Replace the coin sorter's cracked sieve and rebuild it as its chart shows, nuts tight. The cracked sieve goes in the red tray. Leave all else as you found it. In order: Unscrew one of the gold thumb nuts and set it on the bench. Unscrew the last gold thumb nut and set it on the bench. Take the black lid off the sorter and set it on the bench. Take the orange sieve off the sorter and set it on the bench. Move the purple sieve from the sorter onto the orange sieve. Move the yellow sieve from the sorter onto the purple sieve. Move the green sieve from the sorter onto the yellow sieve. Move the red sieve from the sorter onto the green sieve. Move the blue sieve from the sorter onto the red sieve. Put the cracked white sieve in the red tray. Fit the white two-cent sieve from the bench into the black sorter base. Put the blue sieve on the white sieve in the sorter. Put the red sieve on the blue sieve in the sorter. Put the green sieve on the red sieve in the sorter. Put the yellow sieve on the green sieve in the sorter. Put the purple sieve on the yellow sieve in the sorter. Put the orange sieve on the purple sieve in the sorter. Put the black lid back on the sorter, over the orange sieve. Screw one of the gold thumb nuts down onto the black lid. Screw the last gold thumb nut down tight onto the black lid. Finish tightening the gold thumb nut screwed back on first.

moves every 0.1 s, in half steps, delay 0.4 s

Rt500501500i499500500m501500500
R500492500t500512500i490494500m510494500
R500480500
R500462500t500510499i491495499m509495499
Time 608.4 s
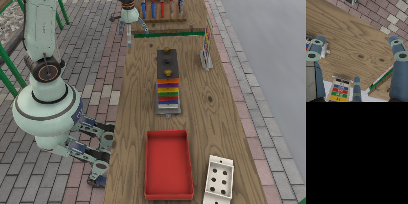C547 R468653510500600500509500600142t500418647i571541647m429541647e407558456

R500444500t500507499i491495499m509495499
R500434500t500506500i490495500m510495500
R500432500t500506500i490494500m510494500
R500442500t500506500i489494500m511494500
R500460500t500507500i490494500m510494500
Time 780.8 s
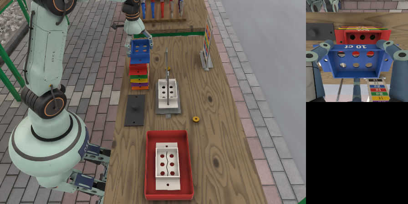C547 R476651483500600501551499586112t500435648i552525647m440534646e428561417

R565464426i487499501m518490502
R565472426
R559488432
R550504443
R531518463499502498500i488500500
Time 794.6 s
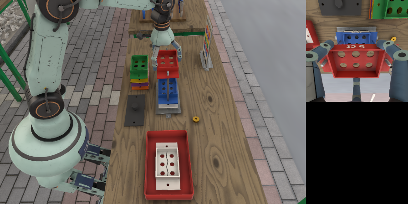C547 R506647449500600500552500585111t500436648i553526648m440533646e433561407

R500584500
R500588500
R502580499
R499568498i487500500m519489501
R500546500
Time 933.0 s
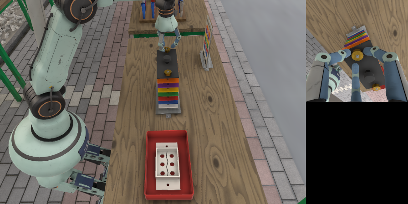C547 R510643469500600500555500416041t500472646i526512646m473512646e441568417

R500468466498398501500
R501474462498398501500
R500478458500396500500
R499484456500396500500
R499488454498396501500
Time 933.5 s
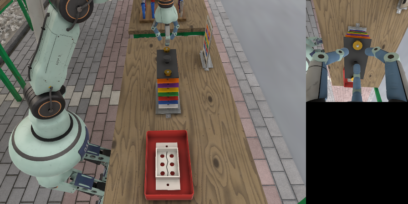C547 R510632465500600500594500465043t500470646i526514646m474515647e439566415

R499492454498396501500
R501494454500396500500
R500498452498396501500
R499502454498396501500
R499506454498396501500
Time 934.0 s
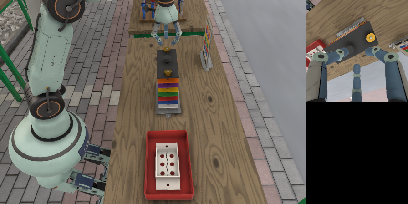C547 R510627454500600500582500558043t500470646i526514646m474515646e435563409

R499508454500396500500
R499512456500396500500
R499518456498396501500
R500524460498396501500
R500530465498396501500
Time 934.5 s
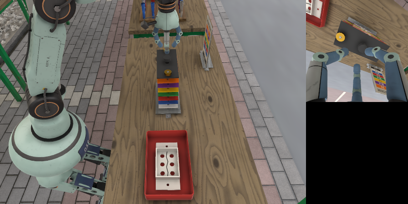C547 R510627441500600500498500600043t500470646i526514646m474515646e431560404

R500534473500400500500
R500538481500406500500
R499540490500432500500
R499542496500456500500
R500542500500480500500
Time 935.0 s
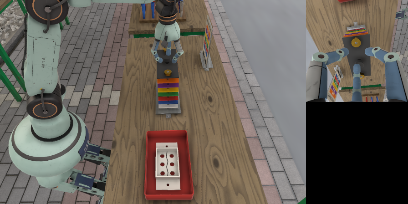C547 R510632430500600500416500555043t500470646i526514646m474515646e429559401

R500538500
R500522500
hold
hold
hold
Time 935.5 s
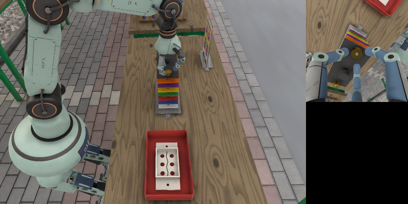C547 R510643427499600500400499502043t500470646i526514646m474515646e430559401

Rt500511500i490495500m510494500
R500500500499502498500
R500500500499504498500t500511500i490494500m511494500
R500500500500504500500t500502499i497498498m504498498
R500500500500504500500t500505497i494496496m507496496
